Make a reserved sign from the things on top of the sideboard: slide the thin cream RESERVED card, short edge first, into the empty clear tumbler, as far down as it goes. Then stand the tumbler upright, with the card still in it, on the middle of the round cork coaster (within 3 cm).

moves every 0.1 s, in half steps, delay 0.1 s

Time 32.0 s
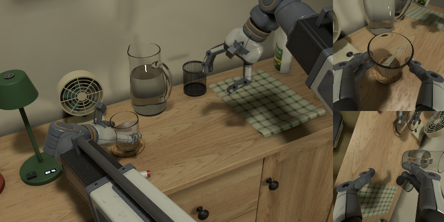C535 R529613449454587519432452555060t500461646i512538647m488538646e565568415 L461648445540554574588500452076t500549645i512455647m488458647e452612380

Lt500502500
hold
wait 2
Lt500502500i500497500m500497500
L494490488t500506500i500493500m500493500
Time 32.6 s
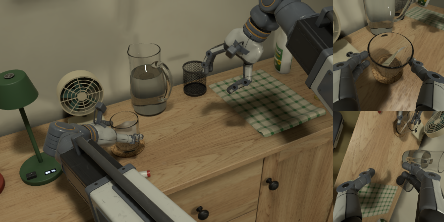C535 R529613449454587519432452555060t500461646i512538647m488538646e565568415 L461648445540554574588500452087t500553645i512448647m488449647e452612380

L488480476
L480470460
L476462450
L476452446
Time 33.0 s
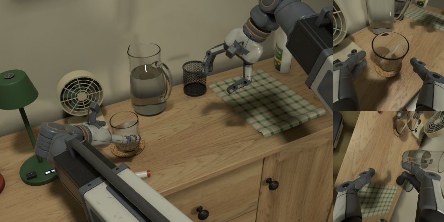C535 R529613449454587519432452555060t500461646i512538647m488538646e565568415 L457643438540554574588500453099t500559645i512442647m488443647e449608374

L478444444
L480434442
L484430442
L488440450
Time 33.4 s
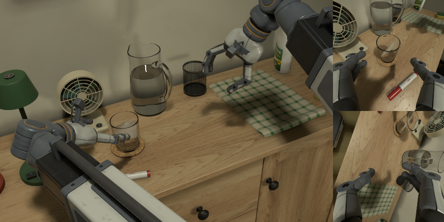C535 R529613449454587519432452555060t500461646i512538647m488538646e565568415 L453631426540554574588500453099t500559645i512442647m488443647e446598363

L492456462
L496474480
hold
hold
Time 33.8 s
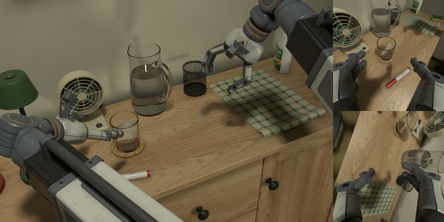C535 R529613449454587519432452555060t500461646i512538647m488538646e565568415 L452625421540554574588500453099t500559645i512442647m488443647e446593359

hold
hold
hold
hold
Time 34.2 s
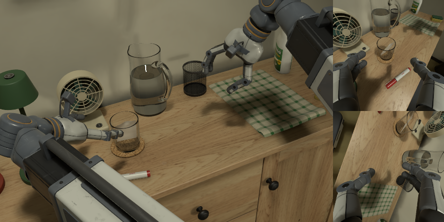C535 R529613449454587519432452555060t500461646i512538647m488538646e565568415 L452625421540554574588500453099t500559645i512442647m488443647e446594359

L502498500
hold
hold
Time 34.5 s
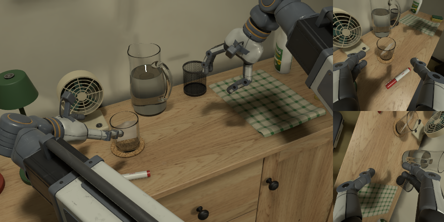C535 R529613449454587519432452555060t500461646i512538647m488538646e565568415 L452625421540554574588499453099t500559645i512442647m488443647e446594359

hold
hold
hold
hold
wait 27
done
